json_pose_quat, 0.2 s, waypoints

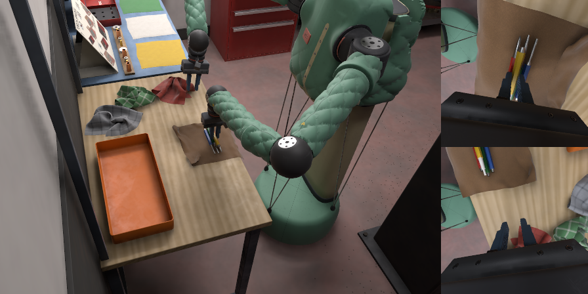R 617 -130 982, 17 18 -97, 98 0 17, 26. L 577 83 882, 0 0 -100, 100 0 0, 13. Base. Camera 967 1176 2011, -25 -65 -72, -95 31 5
{"right": {"position": [0.617, -0.130, 0.982], "rotation": [0.001, -0.696, -0.707, -0.124], "gripper": 0.026}, "left": {"position": [0.577, 0.083, 0.882], "rotation": [0.002, 0.707, 0.708, 0.001], "gripper": 0.013}, "base": [0.000, 0.000, 0.000]}

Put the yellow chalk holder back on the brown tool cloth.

{"left": {"position": [0.577, 0.083, 0.879], "gripper": 0.009}}
